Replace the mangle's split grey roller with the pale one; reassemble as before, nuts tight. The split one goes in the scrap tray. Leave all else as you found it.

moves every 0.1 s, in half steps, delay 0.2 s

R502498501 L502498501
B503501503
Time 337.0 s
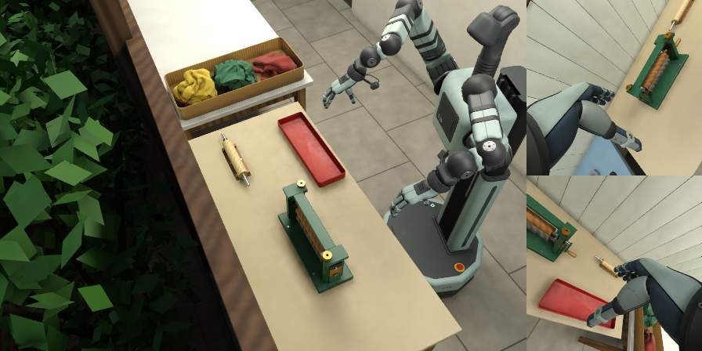C551 R544772546501600500401501489081t513490603i518589604m503590605r489590602e608717603 L580763426501600500599499512081t513510603i518411604m503411605r489410602e630710484

B512502512
B524505524
R494504498 L494504498 B535507535
B544510543
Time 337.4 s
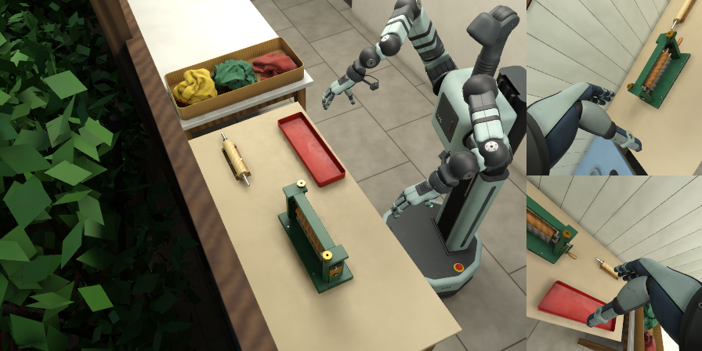C551 R542771543500600499401500487081t513490603i518589604m503590605r489590602e606717601 L581763424500600500599500514081t513510603i518411604m503411605r489410602e629710483

B549511548
B551512551
B548511549
B544510545
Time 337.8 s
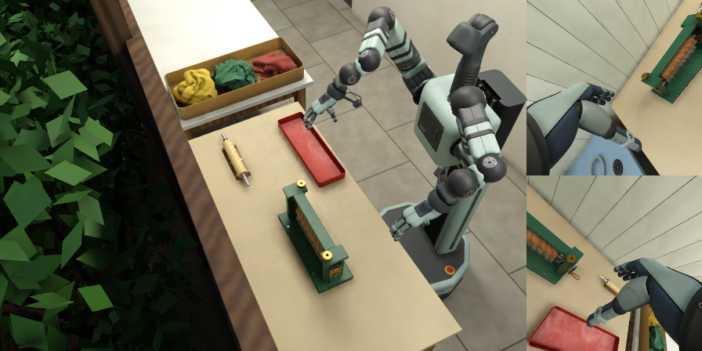C551 R523772519501600500403501474081t513490603i518589604m503590605r489590602e582717587 L576764406501600501596499526081t513510603i518411604m503411605r489410602e620710472

B537508537
B526506527
B514503515
hold
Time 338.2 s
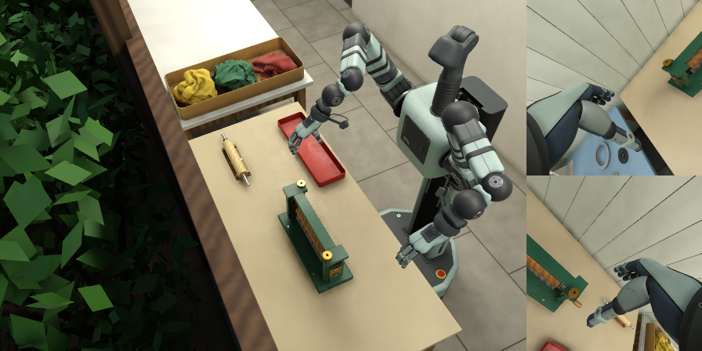C551 R510772494501600500407501463081t513490603i518589604m503590605r489590602e559716569 L577764389501600501593499538081t513510603i518411604m503411605r489410602e611710460

hold
hold
hold
hold
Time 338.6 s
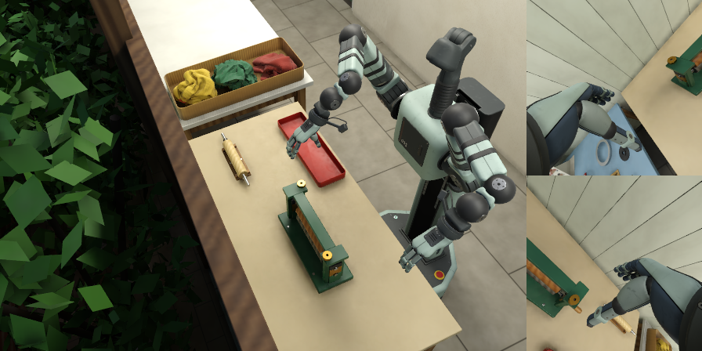C551 R510771492500600500408500461081t513490603i518589604m503590605r489590602e555716565 L579763388500600501592500539081t513510603i518411604m503411605r489410602e610710457

hold
hold
hold
hold
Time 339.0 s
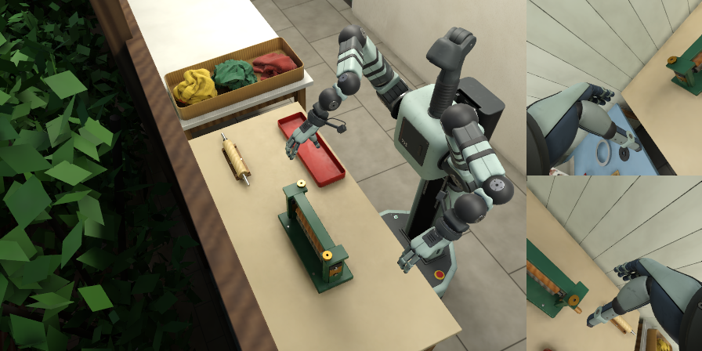C551 R509772492501600500408501461081t513490603i518589604m503590605r489590602e555717565 L577764387501600501592499539081t513510603i518411604m503411605r489410602e610710457

hold
R499506502500502500500t500502501i500498501m500498500r500498500 L490508507500508500500t500499501i500502501m500502500r500502500
R499514502500504500500t500505501i500495501m500495500r500495500 L479518512500518500500t500495501i500505501m500505500r500505500e503500490
R499520502500504500500t500508501i500492501m500492500r500492500 L470528520500530500500t500492501i500508501m500508500r500508500e506500485
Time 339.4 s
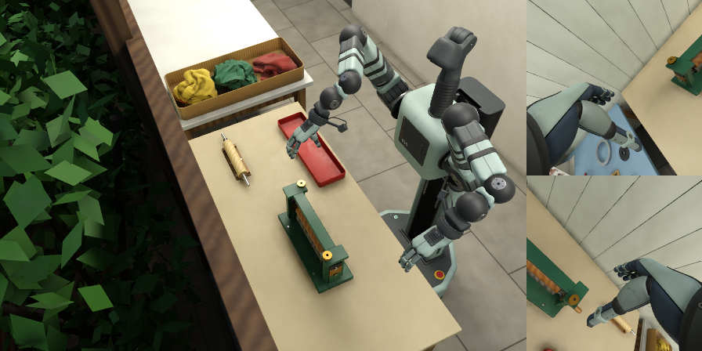C551 R510772492501600500408500461081t513490603i518589604m503590605r489590602e555717565 L578763388500600501592499539081t513510603i518411604m503411605r489410602e610710457

R499522504500506500500t500510500i500491500m500490500r500490500 L465532527500536500500t500490501i500509500m500510500r500510500e500504480
R499528504500508500500t500510500i500490500m500489500r500489500 L460536530500540500500t500489500i500510500m500511500r500511500e493508475
R498534506500508500500t500511500i500490500m500489500r500489500 L459538529499540502500t500489500i500510500m500511500r500511500e496506472
R496538505500510500500t500511500i500489500m500489500r500489500 L459538529499540502500t500489500i500511500m500511500r500511500e494508471
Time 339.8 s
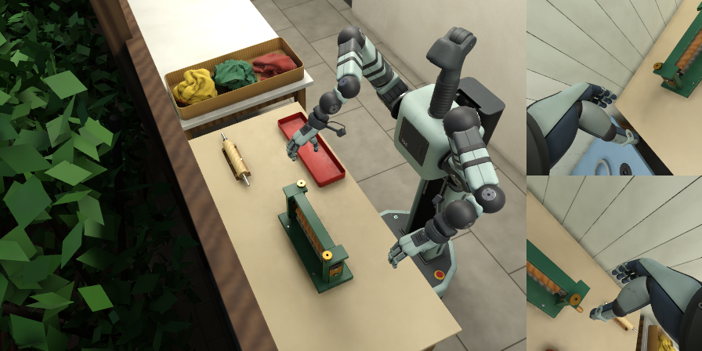C551 R509776492501600500406501465067t513500604i518579605m503580605r490580602e554717564 L571770392501600501598499518068t513501605i518421605m503420605r490420602e610710454

R496540505498510499500t500505500i500495500m500495500r500495500 L459536529500540500500t500487500m500504500r500506500e494510468
R496542505500510500500t500504500i500496500m500495500r500496500 L459536529500542500500t500499500i500499500r500501500e493512465
R496542505500512500500t500506500i500497500m500498500 L459536529500540500500t500499500i500501500m500502500r500501500e489516465
R498542503500512500500t501524496i500487498m500493499 L460538530499540502500t501488498i500509499m500505499r500502500e490518463
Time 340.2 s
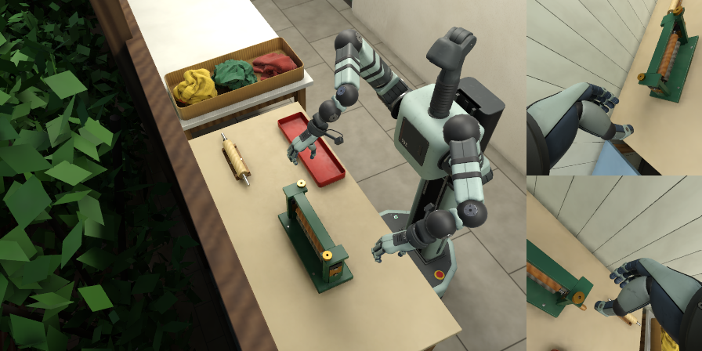C551 R508783493501600500404501471047t513510604i518568605m503569605r490569602e551719563 L563777397501600500600499492045t513489605i518432605m503431605r490431602e609712449

R496542505499510502500t500501500i500499500m500499500 L461538529499540502500t502468491i500521496m500511498e486520462
R496540505499510502500 L460536528500540500500t500502500i500499500m500501500e481524461
R498538506498510499500 L459536529500540500500i500492501e480526460
R498536506498510499500 L459538529500540500500e477532461
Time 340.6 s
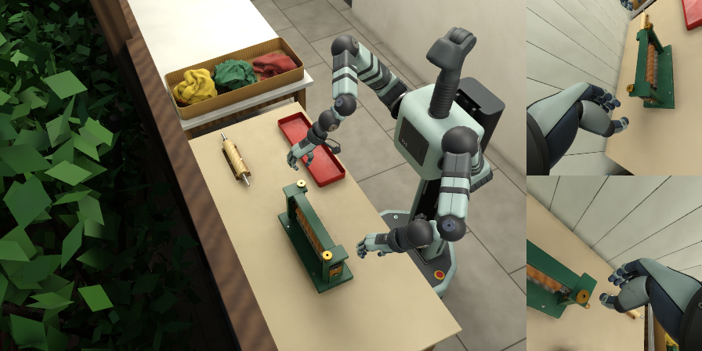C551 R507794493501600499402501479030t513521604i518562605m503565605r490567602e548722560 L553786403500600500592500460016t514470601i518445604m503437604r490433602e607715442

R499532504500508500500i500501500 L460538530499540502500e476534462
R498530503500508500500 L460536530499540502500i500499500e476538462
R499528504500508500500 L459536529500540500500e471544461
R499526504500508500500 L459538529500540500500e470550460
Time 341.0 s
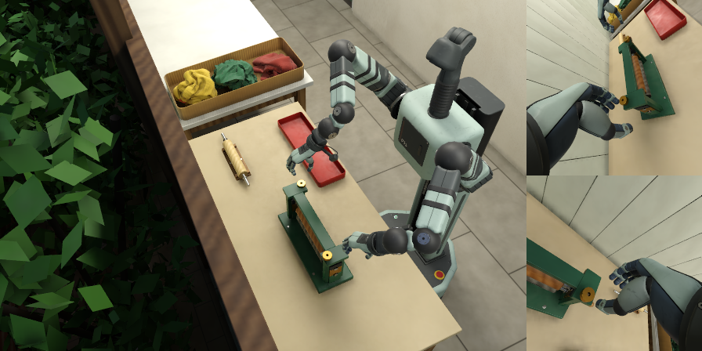C551 R506801494501600499401501486041t513513604i518566605m503566605r490567602e546724557 L544794409500600499576500435041t513487604i518433605m503433605r490433602e603721434

R499524504500506500500 L459536529500540500500e467554464
R498520503500504500500 L460536530499540502500e462562467
R499516502500504500500 L460536530499538502500e464564468
R500516503500504500500 L463536530500536500500e468568469
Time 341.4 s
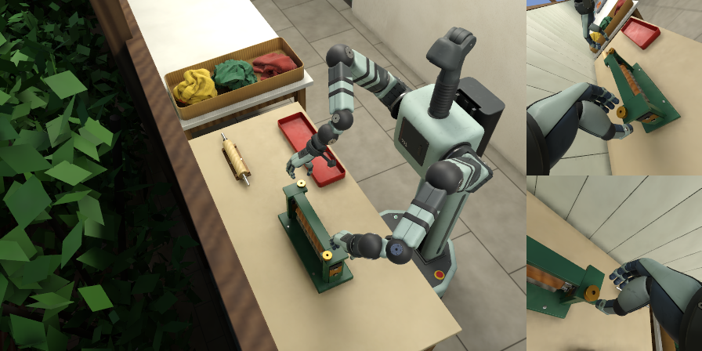C551 R506806494501600499400501490041t513512604i518566605m503566605r490567602e544727554 L536801414500600499557499418042t513488605i518433605m503433605r490433602e597730426

R502512504500504500500 L467530525500534500500
R502510504 L475524521499528502500
R500508503500502500500 L480518517499520502500
R500506503 L488512513500514500500
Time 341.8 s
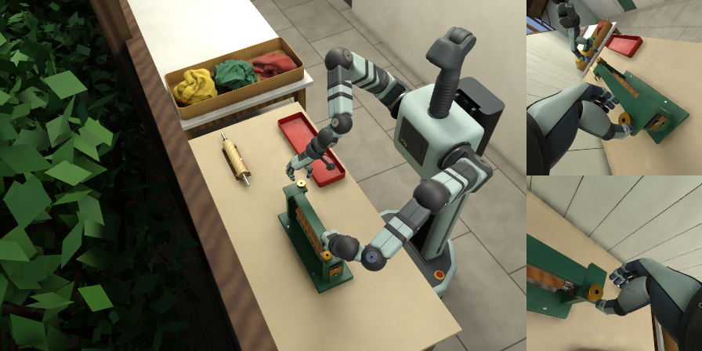C551 R505810494501600499400501494041t513512604i518566605m503566605r490567602e543728552 L527809419500600499531499405042t513488605i518433605m503433605r490433602e590743421

R500502503497502500500 L494508508500508500500
hold
R502500504500500500500 L501500506500502500500
hold
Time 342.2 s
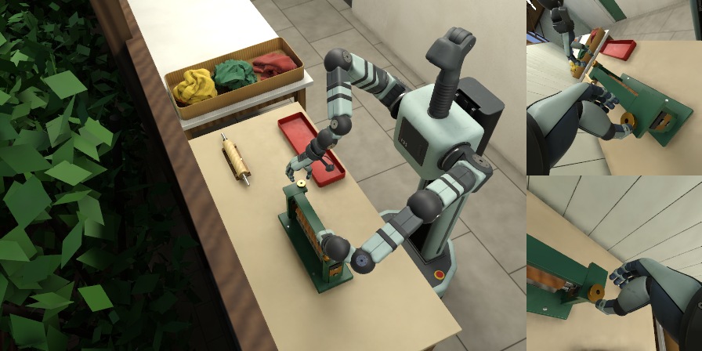C551 R505811494501600498400501495041t513512604i518566605m503566605r490567602e542729552 L524811421499600499522499403042t513488605i518433605m503433605r490433602e587751419

hold
hold
L505498504
hold
R505498504
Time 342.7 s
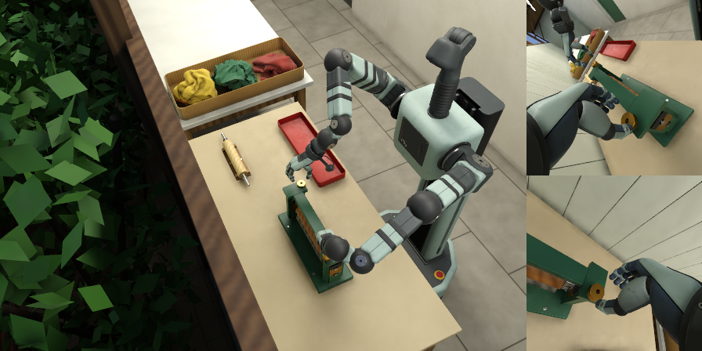C551 R505811494501600499400501495041t513512604i518566605m503566605r490567602e542729552 L524811421499600499522499402042t513488605i518433605m503433605r490433602e587752418

hold
hold
hold
R504510501 L500510497500500503500
